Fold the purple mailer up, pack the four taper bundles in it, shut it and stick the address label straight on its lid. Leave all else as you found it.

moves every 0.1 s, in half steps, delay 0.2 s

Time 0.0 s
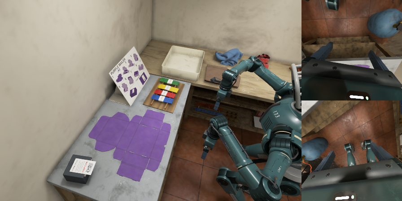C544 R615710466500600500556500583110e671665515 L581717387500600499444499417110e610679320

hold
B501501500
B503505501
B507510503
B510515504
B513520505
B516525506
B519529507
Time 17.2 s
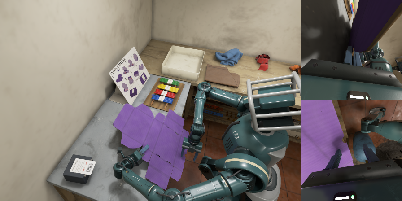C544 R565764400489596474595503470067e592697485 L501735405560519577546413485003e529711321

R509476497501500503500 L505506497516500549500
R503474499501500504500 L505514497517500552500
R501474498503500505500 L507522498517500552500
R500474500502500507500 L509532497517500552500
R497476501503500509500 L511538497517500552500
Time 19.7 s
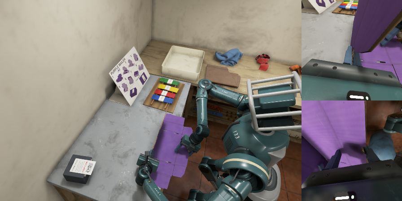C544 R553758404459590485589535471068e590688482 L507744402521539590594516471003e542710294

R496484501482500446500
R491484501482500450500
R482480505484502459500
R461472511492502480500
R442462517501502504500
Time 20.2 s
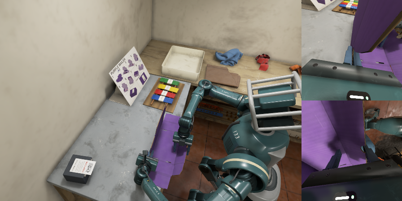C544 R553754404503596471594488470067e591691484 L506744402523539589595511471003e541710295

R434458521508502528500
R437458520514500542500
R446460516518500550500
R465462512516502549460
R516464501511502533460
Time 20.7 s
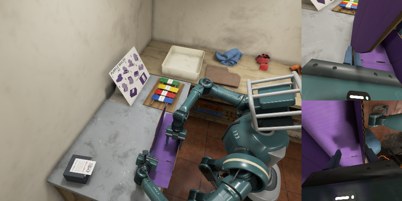C544 R539745408488596475595504469069e590686482 L506743402523539589595510471003e541710295

R571468493509504511460
R604478510514506496460
R608488537516508490460e534456526
R603498560507508490460
R593504570496506494500
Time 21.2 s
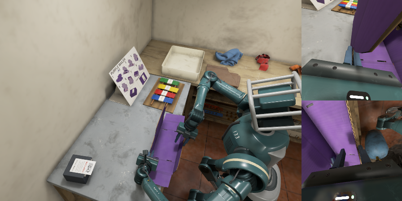C544 R552737410472595487592523469036e595675486 L507744402524539589595510470003e541710296

R584514573475500498500
R577524573460496502500e651562620
R569532574450496505500e683574605
R560534574448496506500e702576577
R543538575449496507500
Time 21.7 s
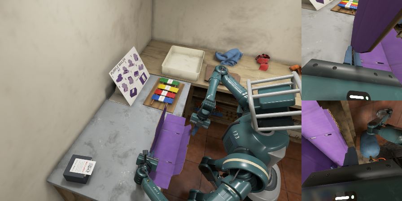C544 R574740429473592471592516464000e619679508 L507744402524539589595509470003e541711296

R527544580451496509500
R512536561466496508500
R504516528
hold
R498500499502500501500
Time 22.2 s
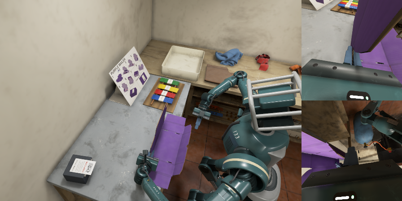C544 R582749446469571437592507462000e662696518 L507744402524539589595509470003e541711296

hold
hold
R479514508495502503500
R450530518487502506500
R436514524488502505500
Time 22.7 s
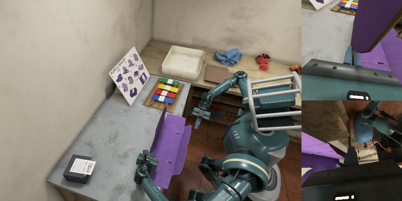C544 R581749446468571438592508462000e663696518 L507744402524539589595509470003e541711296

R436478522493500502500
R441454508501498498500 L497502501498500493500
R439450493506496494500 L493502502493500483500
R443458474509494490500 L491504501491502476500
R451470455508492488500 L491504501489502475500
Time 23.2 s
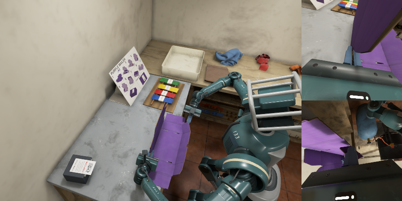C544 R566747450467567434592506462000e653698518 L507743402526539589595506470003e541711296

R467484439507488485500 L493504502489500475500
R481492427505486485500 L492506504489500475500
R502508423503488484500 L492506504491500476500
R516526430502490486500 L491506503491500476500
R510516474504498495500 L493506502493498483500
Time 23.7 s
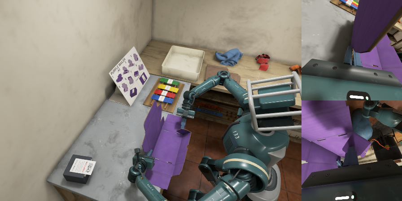C544 R557741436483575436596497471000e630693514 L505744403536538585593481469003e537711302

R494486532506508508500 L497504501496498492500
R478474575504510514500 L499504502
R472482594501508511500e549496518
R467496603494504506500
R461502607488500505500
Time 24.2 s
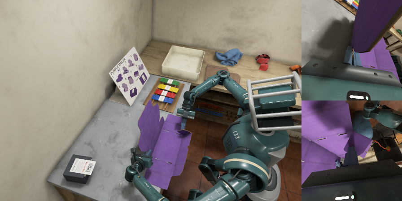C544 R556741439480576438595500469000e629692513 L504744403539538584591471471003e535712305

R458514604485496501500
R454524597484494499500
R444526583484494499500
R428524567484494499500
R412518539485496501500
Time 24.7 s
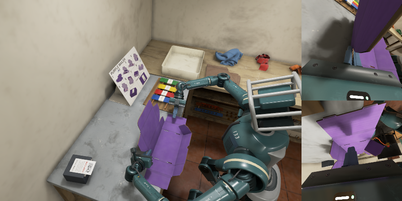C544 R545743466480568430596497471000e632698514 L504744403539538584591471471003e535712305

R406514504489498503500
R417516476492500504500
R436520457494504504500
R463516463 L500504500
R483508482
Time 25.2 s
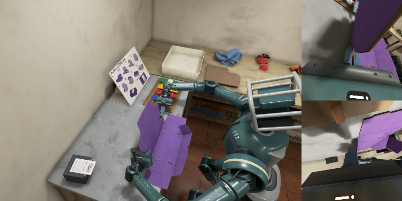C544 R524748470481559422596496474000e610706502 L504744403539538584591471471003e535712305

hold
R498500499
hold
R514496496501506504500e533492527
R534490492503514509500
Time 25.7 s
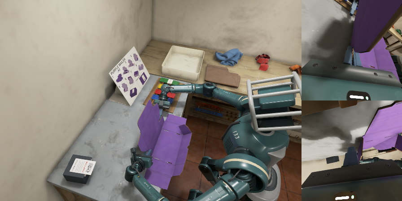C544 R521750466479559422596497472000e606707499 L504744403539538584591471471003e535712305

R550486487505522512500
R551484478506524514500
R548484467510524516500
R539484456517522514500
R528486444525518508500
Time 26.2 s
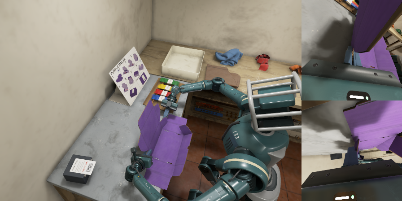C544 R530747463461559429590508457000e623705510 L504744403540538584591471470003e535712305

R515490440534514500500
R504492442542508493500
R495496450549504486500
R483500455549502484500e413412445
R470504457542504493500
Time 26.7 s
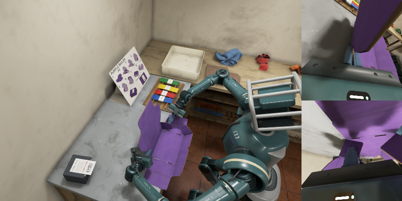C544 R535744449452575454584524451000e627689513 L504744403540538584591471470003e535712305

R455506458533508502500
R445512463522510511500
R462510482503504509500
R510498509475492492500
R554488540458484480500
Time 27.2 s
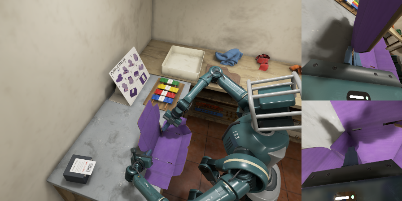C544 R526745438451585481582537456000e607674498 L504744403539538584591471471003e535712305

R576486558459480485500
R586496567469478498500
R593506576479474519500
R593512572487474527540
R581508549494482525540
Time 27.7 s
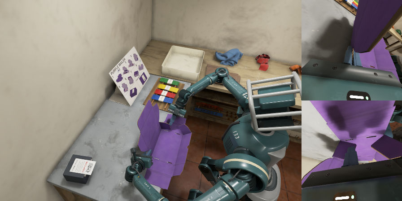C544 R541744451462579451590519461000e624686511 L504744403539537584591471471003e535712305

R567502528498488520540
R560500521499490516540
R559504525500490515540
R559504527500490515535
R556506528500492513500
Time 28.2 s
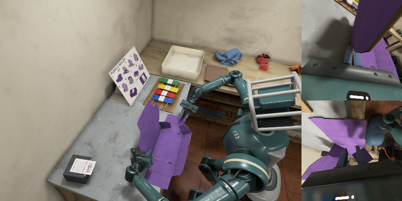C544 R560745462454568442589537472030e654695518 L504744403539538584591471471003e535712305

R555510532499492510500
R551514537499494510500
R545522544500496506500
R538536546
R525554541500498500500
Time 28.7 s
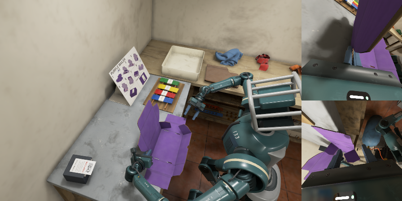C544 R575747470451562439586546478060e673697517 L504744403539538584591471471003e535712305

R514570528
R504584508
R497570495e473514506
R497540495e480506504
hold
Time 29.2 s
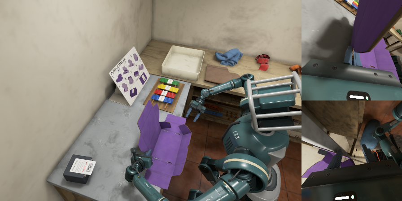C544 R579764477451562438586546479060e676700516 L504744403539538584591471471003e535712305

hold
hold
hold
Re507506498
Re508516496
hold
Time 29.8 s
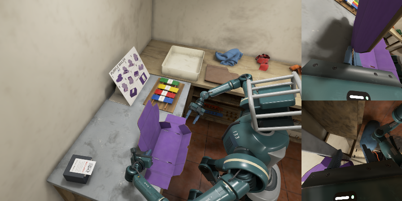C544 R579767477451562439586546479060e674700516 L504744403539538584591471471003e535712305

Re508516496
hold
Re508522494
hold
Re508520494
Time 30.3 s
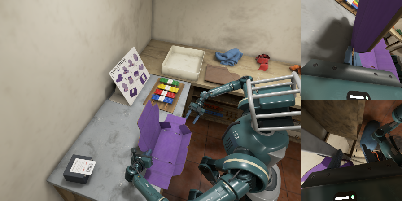C544 R579767477451562439586546479060e676704515 L504744403539538584591471471003e535712305

hold
Re506522494
Re509524492
hold
hold
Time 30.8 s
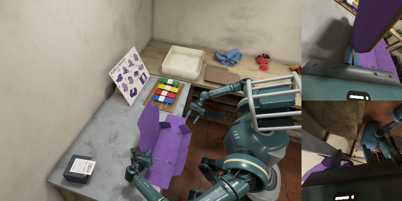C544 R579767477451562439586547479060e677708514 L504744403539538584591471471003e535712305

hold
R497500497
R489500482
R483494467
R488466473
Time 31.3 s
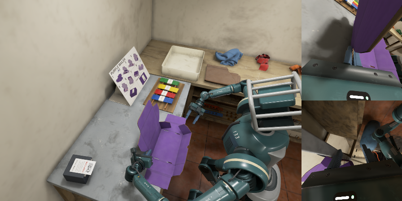C544 R579767476451562439586547479060e678711513 L504744403539538584591471471003e535712305

R495436488499500497509
R499422489490502486500
R500422479481504475519
R498426468479504472500
R494430458484502478516
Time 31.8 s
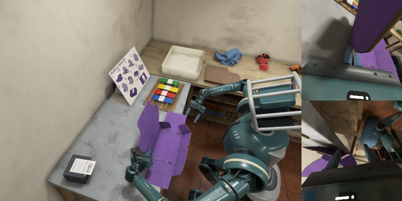C544 R577754471454562436588540476073e676709514 L504744403539538584591471471003e535712305

R489436448
R482448444497496501515
R474482443502496520500
R469516446506498535508
R468538448507502542500
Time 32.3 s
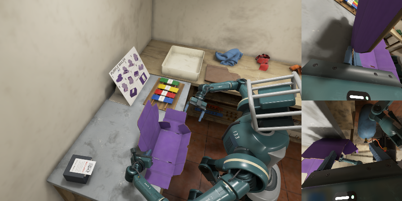C544 R574738459461561431592528472103e669710516 L503744403539537584591471471003e535712305

R466544447508506540500
R470536449505518518500
R475526448498530493500
R479514455493538475500
R481508467491540468500
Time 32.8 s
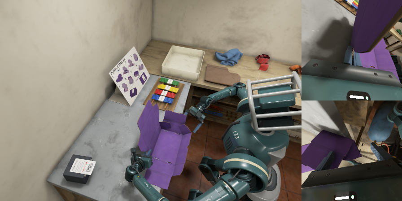C544 R566746445440551439578552467110e667717514 L504744403539538584591471471003e535712305

R481496479489538467500
R479486487488536467487
R475476494488528467500 L502502501502498507500
R470468501486520472478 L504502499504498514500
R467462504494512494500 L506502500505500518500
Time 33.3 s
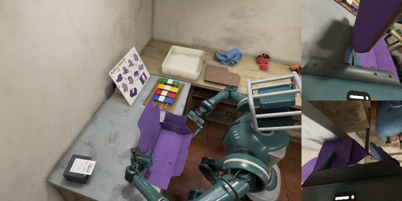C544 R561746438439564454574526438101e653725512 L504744403539538584591471470003e535712305

R467462506505508518490 L506502500505500518500
R473472504514502536500 L506502500507500519500
R482482503514498540500 L509502499507500519500
R490490499512484533500 L509502499505502518500
R493492496512470523500 L508502501505502516500
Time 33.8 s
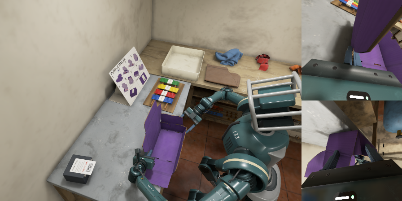C544 R554738439430559459566532433079e645726510 L505744403532538587595487470003e537712301

R492494493513462517497 L506502500503502511500
R490494491514460515500
R489496488515460513497
R488496484516460509493
R485502481520470498500
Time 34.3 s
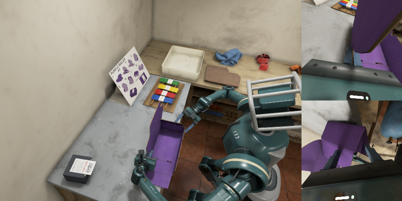C544 R552736437433551446574552457076e648723512 L506743402528538588595498470003e539712298

R486508479526480485496
R488514479529490476500
R488516484530496472496
R491518489531500470500
R495518490531500470500
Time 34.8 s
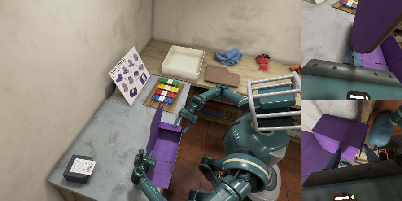C544 R550737433450568447585549482066e635719511 L505744402528540588596498471003e539711298

R498520493529498469500
R499520496527496467500
R501522498524496464500
R502522501523500461496
R503524505521504461500
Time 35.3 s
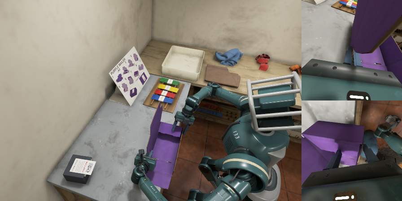C544 R550741431473591468596527495065e615711504 L505744402528540588596498471003e539711298

R502524507520510462500 L505502504
R505528510522516465500
R506526514524518470500
R505518512516512482500
hold
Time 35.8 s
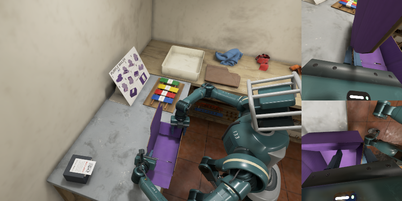C544 R551747433502599487599496489062e601705495 L506744403528540588596498471003e539711298

hold
hold
R505510516508472507518
R509516532515442513527
R510514541511426512500
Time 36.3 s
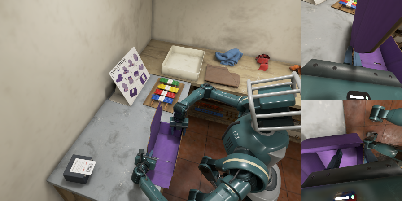C544 R551748434507599492599492487062e599704492 L506744403528539588596498471003e539711298

R505506537504422506511
R492502531501424503500
R479502525500422500482
R466500521500422500500
R458500518500424500469
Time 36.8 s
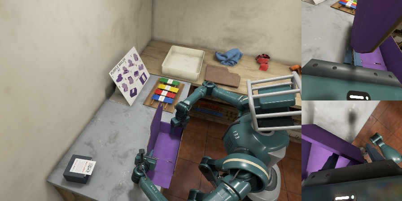C544 R551751442500600500586500552079e603703497 L506744403528539588595498470003e539711298

R448500513499426502500
R441502506503432505477
R442506505513454525500
R443510507520474548490
R453510510523488566500
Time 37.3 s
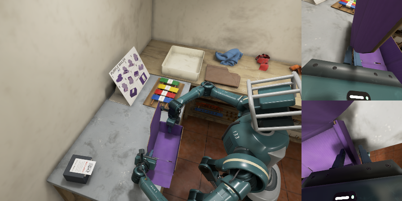C544 R539751445497600501537500593037e599701493 L506744403528539588596497471003e539711298

R465508510522494568468
R486504510514498547500
R500506515
R500508513501502503500
R499510508
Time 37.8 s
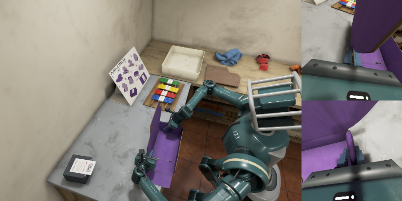C544 R530752448452587513527501596020e604702498 L506744403528539588596498471003e539711298

R499510502
hold
hold
R497514501504502499497
R495518503508502502500
R494522504510502503500
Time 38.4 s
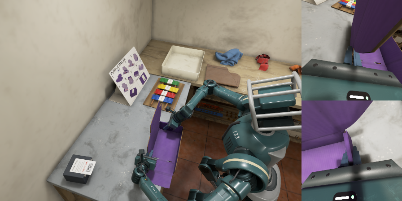C544 R531752449451586513527500596009e605702499 L506744403528539588596498471003e539711298

R494526506512504502507
R493530508515504500500
R494526506513504500507
R491530508515504500507
R491532508514504502507
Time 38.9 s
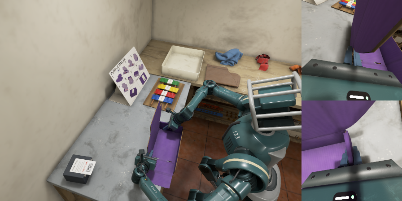C544 R530753449449584518526495596011e605702498 L506744403527539588596498471003e539711298

R491532508512506502507
hold
R496524505500508500507
R499516502492508498500
R504508499487506494500
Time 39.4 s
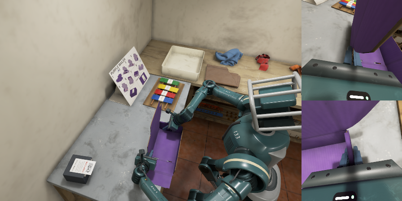C544 R529753450448583521525491596014e604702498 L506744403527539588596498471003e539711298

R507500498485502493500
R505496497490500497507
R503496499496502499500
R500498500498502499507
R500500500
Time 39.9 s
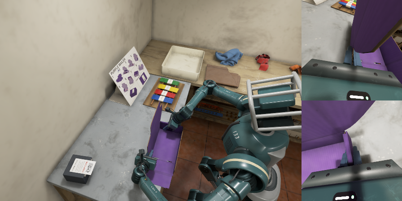C544 R530753449452586514527500596010e605702499 L506744403528539588596498470003e539711298

hold
hold
R495508503501500503490
R492514504502500507500
R495514503
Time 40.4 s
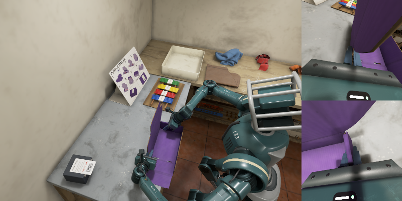C544 R531753449452586514528500596009e605702499 L506744403528539588595498470003e539711298

R495514503 L502502501500504500540
L502502501500504500540
L500502500501502498540
L497500501501500498535
L497500501
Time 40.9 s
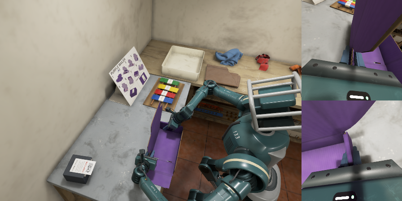C544 R530753449450585514527501596009e606703499 L507744403529539587595498469019e539712298

hold
hold
hold
L496502494
L489502467497500501500
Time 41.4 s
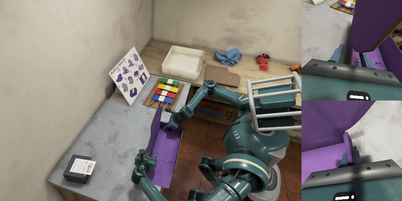C544 R530753449450585514527501596009e606703499 L506744403529539588595498469050e539712298

L484502438493500502500
L487506422480496508500
L500510427466494514500
L530508446468492515500
L555504467479492512500
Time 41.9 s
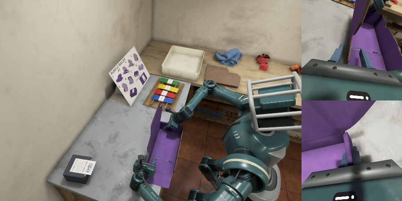C544 R530753449450585514528500596009e606703499 L504744390526548584596499471050e542708293

L569502495487494508500
L570502516487496508500
L561502532478496510500
L548502541469496513500e473490525
L531502541457496518500
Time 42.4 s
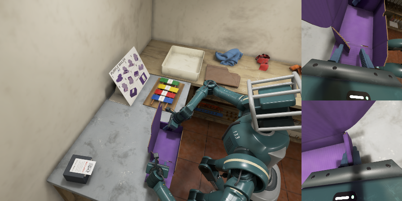C544 R530753449449585514527501596009e606703499 L519745387515564575597504477050e551701282

L515502538450496520500
L501504544453494521500
L492504558463492524500
L476506568478490529500
L466508567492490531500
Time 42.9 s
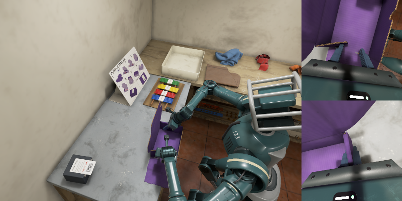C544 R530753449449585514527501596009e606703499 L526746398500589546597511478050e538699296

L474506542500492521500
L493502510502498507500
L514498463502506486500
L530490426503512470460
L534458419512512464460
